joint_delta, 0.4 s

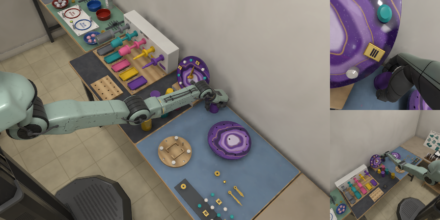R joints 11 55 32 -1 -50 2, 885 -139 31, 0 -1 -100, 98 -21 0, 59, tips 20 17 148, 31 95 150, 8 96 150, -13 48 79. Torso joints 604. Base. Camera 131 -614 1210, 36 44 -82, 78 -63 1

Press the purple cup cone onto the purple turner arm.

R500500500500500500475t500514500i500486500m500487500r500500500 B500500500
